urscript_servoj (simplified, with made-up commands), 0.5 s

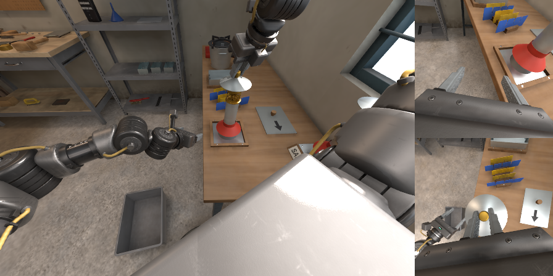R joints -8 137 33 131 -59 17 -10, 450 -363 296, 47 -5 -88, -12 -99 0, 20. L joints 78 1 -88 103 -45 -44 -68, 498 -192 56, 46 -66 -59, -82 -57 0, 83. Torso joints 632. Base. Camera 116 -41 503, 55 -34 -77, -53 -85 0
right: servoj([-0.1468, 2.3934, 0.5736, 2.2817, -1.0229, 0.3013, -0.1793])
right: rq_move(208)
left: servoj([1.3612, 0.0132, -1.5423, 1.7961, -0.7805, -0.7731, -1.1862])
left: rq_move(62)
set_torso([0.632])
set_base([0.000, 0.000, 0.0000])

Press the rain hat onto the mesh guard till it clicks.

right: servoj([-0.1911, 2.3754, 0.5568, 2.3107, -1.0041, 0.2383, -0.1655])
right: rq_move(230)
left: servoj([1.3603, 0.0123, -1.5430, 1.7895, -0.7772, -0.7687, -1.1909])
set_base([0.000, 0.000, 0.0001])
